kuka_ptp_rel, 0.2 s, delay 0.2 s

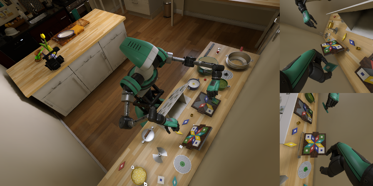R joints 66 56 -19 105 74 -91 -33, 542 -307 316, 37 -26 -89, 57 82 0, 28, tips 15 17 125, 15 77 126, 6 44 74, -10 40 66, -21 39 59. L joints 79 30 -39 75 89 -81 -71, 630 105 271, 46 -16 -87, 13 99 -11, 17, tips 15 -24 124, 15 -68 125, 6 -45 63, -10 -43 56, -22 -42 51. Torso joints 236. Base. Camera 688 -566 1260, -47 32 -82, 75 63 -19

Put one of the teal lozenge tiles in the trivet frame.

R: PTP_REL {A1 0.12, A2 0.00, A3 0.03, A4 0.00, A5 0.04, A6 -0.09, A7 0.02}
L: PTP_REL {A1 -4.56, A2 5.10, A3 -1.71, A4 5.69, A5 -4.29, A6 6.83, A7 7.50}
L: GRIP(2.0)
